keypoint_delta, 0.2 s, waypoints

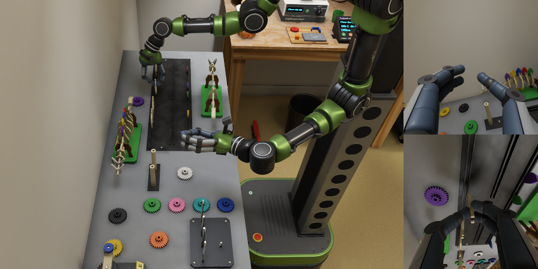R -146 997 1257, 14 98 -17, 96 -9 28, 0, tips 0 -8 144, 12 9 146, -12 8 146. L -9 818 779, -99 -12 1, -3 34 94, 22, tips 0 20 145, 12 -19 147, -12 -19 147. Base. Camera 1945, 4 72 70, 100 -5 0

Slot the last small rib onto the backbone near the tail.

R517482493516502512515500533t500518490i500483492m500485493 L500500500501498496500501504t500500500i500500500m500500500 B500500500
